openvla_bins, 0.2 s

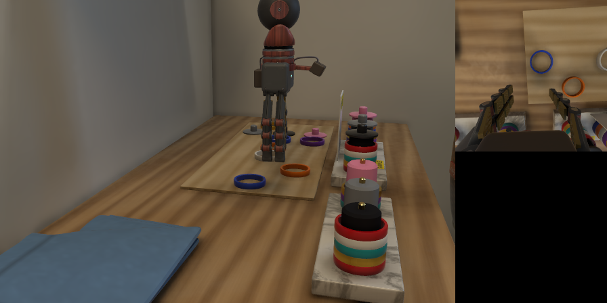R 105 -8 990, 2 96 26, 27 -26 93, 84. Base. Camera 372, -1 -96 -27

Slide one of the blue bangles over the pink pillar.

107 139 152 128 128 128 162 128 128 128
